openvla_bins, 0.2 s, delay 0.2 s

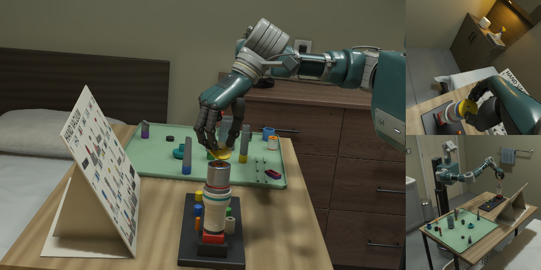R 35 14 1128, -7 95 30, -84 11 -54, 27, tips 15 26 124, 23 65 125, 6 70 126, -10 43 57, -22 42 52. Base. Camera 615, 7 -95 -31

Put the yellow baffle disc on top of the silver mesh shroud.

128 128 128 128 128 128 66 128 127 128 128 128 128 128 128 128 128 127 130 129 128 129 128 128 128
